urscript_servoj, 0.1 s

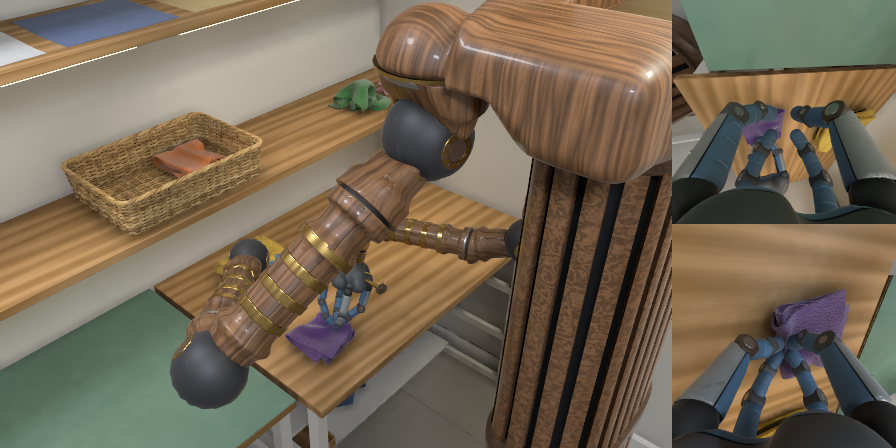R joints -25 1 8 88 21 -82 -29, 519 2 32, 0 37 -93, 71 66 26, 7, tips 0 -12 179, 17 1 177, 2 14 180, -14 1 179. L joints 78 56 -123 114 42 -58 -82, 542 224 158, 26 -25 -93, 68 73 -1, 34, tips 0 27 179, 26 0 179, 0 -27 179, -27 0 179. Torso joints 580. Base. Camera -402 918 1196, 59 -59 -55, -72 -69 -3
servoj([-0.4380, 0.0102, 0.1318, 1.5282, 0.3600, -1.4248, -0.5109]) # right
rq_move(246) # right
set_thumb([0.000, -0.012, 0.179]) # right
set_index([0.017, 0.001, 0.177]) # right
set_middle([0.002, 0.014, 0.180]) # right
set_ring([-0.014, 0.001, 0.179]) # right
servoj([1.3629, 0.9729, -2.1417, 1.9856, 0.7356, -1.0196, -1.4244]) # left
rq_move(210) # left
set_thumb([0.000, 0.027, 0.179]) # left
set_index([0.026, 0.000, 0.179]) # left
set_middle([0.000, -0.027, 0.179]) # left
set_ring([-0.027, 0.000, 0.179]) # left
set_torso([0.580])
set_base([0.000, 0.000, 0.0000])

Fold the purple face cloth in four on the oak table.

servoj([-0.4454, 0.0129, 0.1233, 1.5604, 0.3314, -1.4611, -0.4800]) # right
rq_move(254) # right
set_thumb([0.000, 0.018, 0.156]) # right
set_index([-0.022, 0.000, 0.146]) # right
set_middle([0.000, -0.030, 0.142]) # right
set_ring([0.031, 0.000, 0.142]) # right
servoj([1.3633, 0.9731, -2.1419, 1.9869, 0.7349, -1.0203, -1.4237]) # left
rq_move(211) # left
